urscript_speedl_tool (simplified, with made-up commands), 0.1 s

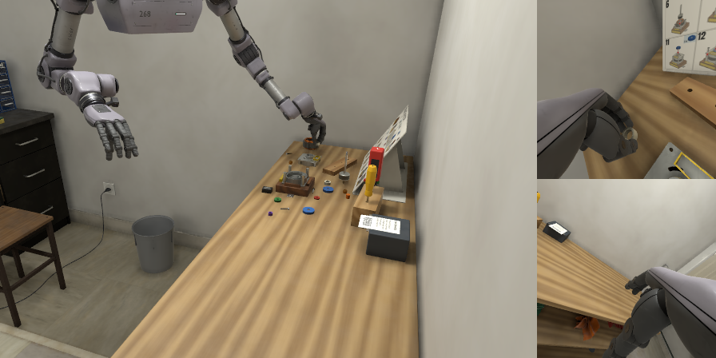R -371 371 952, 18 93 -31, 73 -34 -60, 96, tips 15 -12 123, 26 105 124, 5 106 125, -16 106 122, -40 102 103. L 240 581 1721, 1 100 1, -66 1 -75, 19, tips 15 -30 124, 22 -63 125, 5 -65 125, -11 -40 58, -27 -39 53. Base. Camera 658, 1 41 91, 100 -3 0

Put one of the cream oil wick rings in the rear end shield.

right: speedl(in_tool([0.000, 0.000, 0.000, 0.00, 0.00, 0.00]), a=5)
right: rq_move(0)
right: set_thumb([0.000, 0.000, 0.000])
right: set_index([0.000, 0.000, 0.000])
right: set_middle([0.000, 0.000, 0.000])
right: set_ring([0.000, 0.000, 0.000])
right: set_little([0.000, 0.000, 0.000])
left: speedl(in_tool([0.081, 0.173, -0.077, -0.01, -0.02, 0.66]), a=5)
left: rq_move(243)
left: set_thumb([0.000, 0.000, 0.000])
left: set_index([0.000, 0.000, 0.000])
left: set_middle([0.000, 0.000, 0.000])
left: set_ring([0.000, 0.000, 0.000])
left: set_little([0.000, 0.000, 0.000])
set_base([0.000, 0.000, 0.00])
